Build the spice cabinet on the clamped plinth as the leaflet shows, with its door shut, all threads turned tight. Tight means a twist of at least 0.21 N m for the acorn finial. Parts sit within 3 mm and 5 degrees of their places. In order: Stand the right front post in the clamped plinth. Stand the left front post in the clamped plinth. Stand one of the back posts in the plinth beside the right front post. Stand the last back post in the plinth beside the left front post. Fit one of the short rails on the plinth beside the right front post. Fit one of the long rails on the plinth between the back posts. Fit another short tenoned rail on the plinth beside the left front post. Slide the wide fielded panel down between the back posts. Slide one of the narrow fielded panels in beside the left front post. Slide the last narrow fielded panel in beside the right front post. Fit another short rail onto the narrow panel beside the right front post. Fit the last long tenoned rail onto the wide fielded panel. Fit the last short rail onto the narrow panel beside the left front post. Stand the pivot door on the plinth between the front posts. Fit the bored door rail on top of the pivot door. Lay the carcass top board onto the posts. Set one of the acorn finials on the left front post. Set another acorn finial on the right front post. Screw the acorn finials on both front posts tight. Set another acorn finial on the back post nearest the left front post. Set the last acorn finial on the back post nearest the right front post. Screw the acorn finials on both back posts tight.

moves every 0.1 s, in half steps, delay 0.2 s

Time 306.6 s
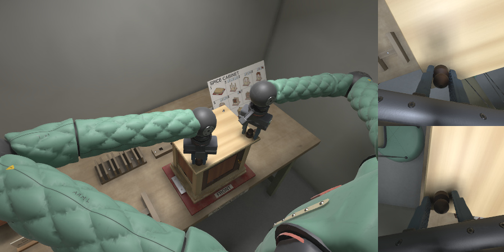C548 R567679397500600500418500557040e682647439 L514680364500600500599500483027e411590301

L501498498501530498500
L502496497501530498500
L500496496500528500500
L501498498500522500500e502498504
L501498498500514500500
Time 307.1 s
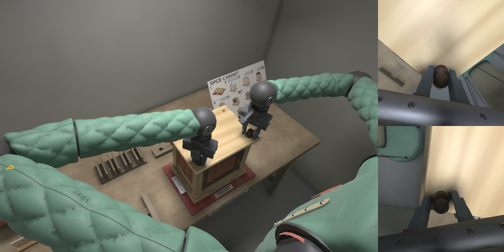C548 R567679397500600500418500557040e682647439 L513680364500600500589500455027e411590300

L501498498500508500500
L501498498500506500500
L501498498500506500500
L502498497500506500500
hold
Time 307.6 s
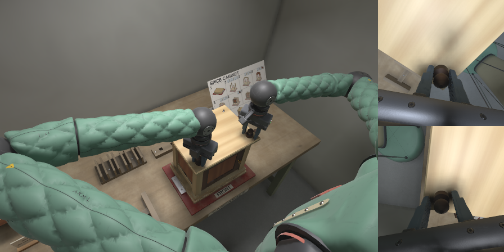C548 R567679397500600500418500557040e682647439 L513680364500600499584500446027e411589301

hold
R501498498500500500504 L500498496501502498517
hold
R499496497
hold
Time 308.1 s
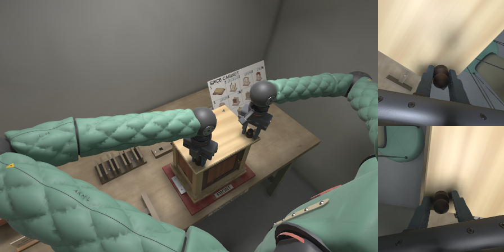C548 R567679397500600500418500557040e682647439 L514680364500600500583500445027e411589300

R499484497 L500484500
R499444497 L498444499
R502408501502496501512 L489412495500498500500
R509398512502480501500 L465410488502490501500e489456442
R519414530501466498500e522438506 L439422481500482500500e485468418
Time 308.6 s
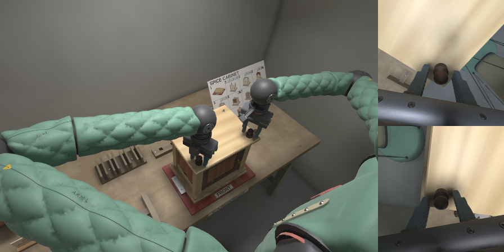C548 R567674397500600500418500557044e681645440 L513675364501600500583499444044e411587299

R533452558498456499500e562432491 L419440478500478500500e476488401
R545482584500450500500e587450474 L405456479500474500500e474504390
R553500594500450500500e586476466 L401472477499474502500e477516396
R551506593500448500500 L401484477499476502500e483522402
R553514594500444500500 L397494477500474500500e487526403
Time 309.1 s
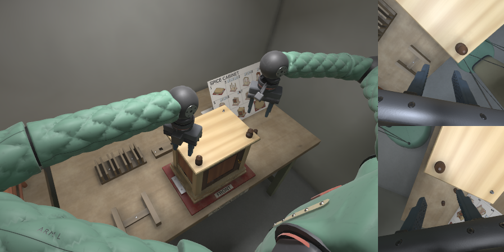C548 R573658409500600500404500528056e693629438 L496656360501600500591500458044e406580275

R548528586503442499500 L397504476500474500500e491530412
R543546576503442499500 L398514475499476502500e493532420
R538564568500442500500 L400522476499476502500e497534432
R533580558500442500500 L401530477500474500500e499536436
R527588547503444499500 L415530481500478500500e500532451
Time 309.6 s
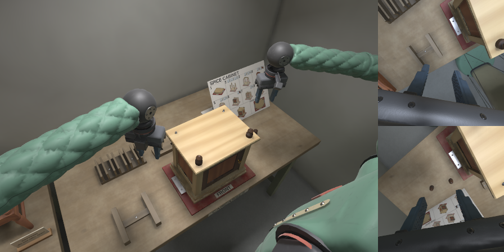C548 R587666435499600500404499473056e714628427 L466657353500600500598500483044e402589243

R523594540503448499500 L453518488501488503500e499516478
R521594534502450501500 L489504495501496503500
R521598534500448500500
R521596534500450500500
R520594533502450501500
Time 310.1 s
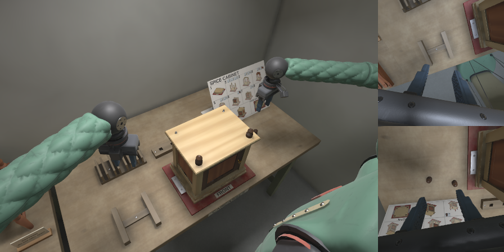C548 R594691447500600500429500430056e718633423 L452662350500600500600500496044e402593235

R519596533502448501500
R520594533502450501500
R519596530500452500500
R515590526500460500500
R513580520502470501500
